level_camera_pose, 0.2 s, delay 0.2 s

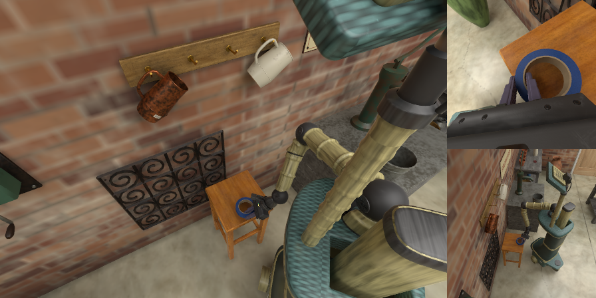R 74 1062 476, -67 74 -7, -10 0 99, 20. Camera 1706, -4 75 66, 100 5 0
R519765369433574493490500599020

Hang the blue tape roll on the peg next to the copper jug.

R515743375431572497484490598000
